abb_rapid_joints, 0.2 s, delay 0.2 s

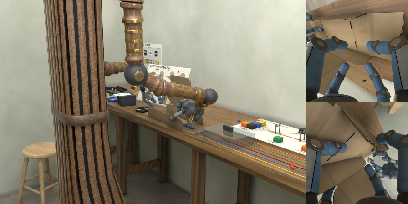R joints 48 -6 -36 80 49 -91 -109, 472 -59 51, -1 81 -58, -2 58 81, 66, tips 0 -44 177, 70 0 180, 0 42 179, -93 0 178. L joints -7 -8 27 96 43 -94 -72, 483 226 90, 13 -63 -76, -56 59 -58, 64, tips 0 42 178, 42 0 179, 0 -42 178, -42 0 179. Torso joints 628. Base. Camera -650 -1582 594, 51 83 -23, 85 -52 -1
T_ROB_R: MoveAbsJ [47.5,-5.6,-35.9,80.4,49.3,-91.0,-108.9], vmax, fine, tool0;
T_ROB_R: g_MoveTo 65.9;
T_ROB_R: Set_thumb [0.0,-43.7,176.9];
T_ROB_R: Set_index [69.9,-0.2,179.7];
T_ROB_R: Set_middle [-0.3,41.8,179.1];
T_ROB_R: Set_ring [-93.3,-0.3,178.5];
T_ROB_L: MoveAbsJ [-7.2,-7.7,27.1,95.6,43.2,-94.4,-71.5], vmax, fine, tool0;
T_ROB_L: g_MoveTo 64.3;
T_ROB_L: Set_thumb [0.0,42.1,178.4];
T_ROB_L: Set_index [42.4,0.1,178.8];
T_ROB_L: Set_middle [-0.2,-41.8,178.5];
T_ROB_L: Set_ring [-42.4,0.2,178.5];
Set_torso [627.9];
Set_base [0.0,0.0,0.0];

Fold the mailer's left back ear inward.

T_ROB_R: MoveAbsJ [47.5,-5.1,-36.1,78.8,50.2,-90.6,-109.6], vmax, fine, tool0;
T_ROB_R: g_MoveTo 90.0;
T_ROB_R: Set_thumb [0.0,-68.3,181.8];
T_ROB_R: Set_index [61.5,-1.2,178.9];
T_ROB_R: Set_middle [-0.3,41.9,179.0];
T_ROB_R: Set_ring [-90.4,-0.2,178.8];
T_ROB_L: MoveAbsJ [-6.6,-2.3,30.5,86.3,42.9,-92.6,-102.1], vmax, fine, tool0;
T_ROB_L: g_MoveTo 64.1;
T_ROB_L: Set_thumb [0.0,42.2,178.4];
T_ROB_L: Set_index [42.3,0.1,178.8];
T_ROB_L: Set_middle [0.3,-41.1,179.0];
T_ROB_L: Set_ring [-41.9,0.1,178.3];
Set_base [0.0,-0.1,0.0];
